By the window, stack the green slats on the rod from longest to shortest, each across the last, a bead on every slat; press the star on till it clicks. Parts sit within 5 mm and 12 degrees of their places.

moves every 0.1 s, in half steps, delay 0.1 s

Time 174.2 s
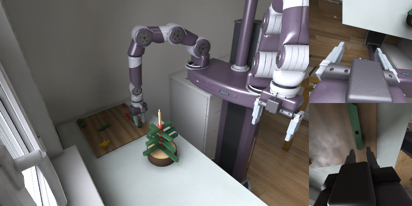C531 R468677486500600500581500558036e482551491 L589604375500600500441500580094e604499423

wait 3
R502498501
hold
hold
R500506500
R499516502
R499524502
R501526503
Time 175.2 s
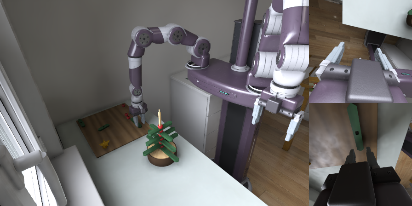C531 R468680487500600500581500558036e482555491 L589604375500600500441500580094e604499423

R500520500
R502512501
R502504501
hold
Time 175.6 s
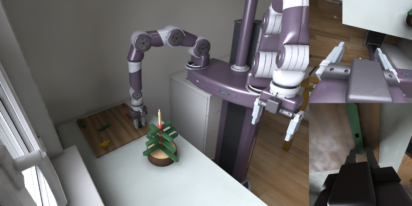C531 R468684487500600500581500558036e481558491 L589604375500600500441500580094e604499423

hold
R502500501500500500477
hold
hold
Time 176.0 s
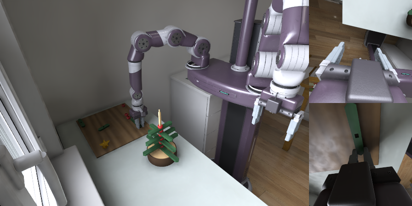C531 R468684487500600500581500558021e481558491 L589604375500600500441500580094e604499423

hold
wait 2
R503484499
R503470499500496500500
R508462498500486500500
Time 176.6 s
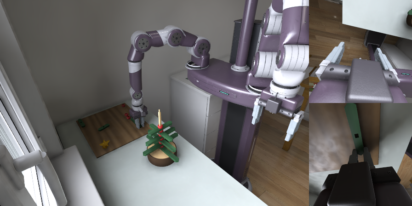C531 R468682486500600500581500558021e482555491 L589604375500600500441500580094e604499423

R514460496500478500500
R519458495500470500500
R520458493500464500500
R520460493500462500500
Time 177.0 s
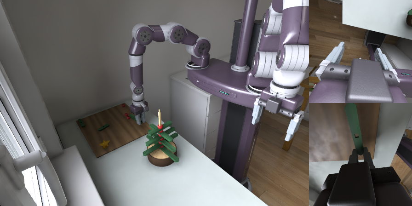C531 R471673485499600500569501572021e485546490 L589604375500600500441500580094e604499423

R520462493501462498500
R523462492501462498500
R523464492500464500500
R520464493500464500500
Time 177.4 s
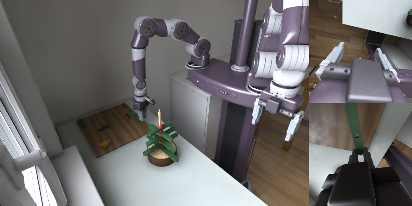C531 R475665483500600500545500589021e489538489 L589604375500600500441500580094e604499423

R520464493501462498500
R520466493501462498500
R520466493500464500500
R522464494500464500500
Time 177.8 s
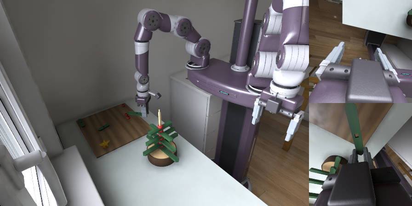C531 R479658482500600500519500598021e494531488 L589604375500600500441500580094e604499423

R522464494500462500500
R520466493500462500500
R520466493501464498500
R522466494501464498500
